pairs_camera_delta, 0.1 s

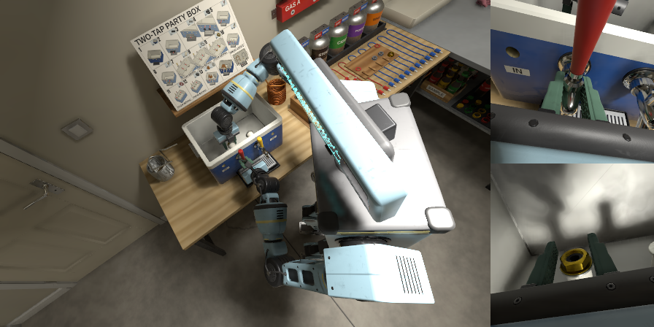R -75 -95 1131, 11 47 87, 84 -52 18, 42. L -5 -12 1055, -46 -48 75, 83 -54 16, 23. Base. Camera 1079, -16 -46 -87

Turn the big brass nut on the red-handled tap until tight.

R: position x=-3 y=+2 z=+0 rotation rx=-10.1 ry=-13.1 rz=+8.8 | L: position x=+0 y=-1 z=+1 rotation rx=+0.1 ry=+0.0 rz=+0.1 grip=-22 | base forward=+0 left=+0 turn_left=+0.0
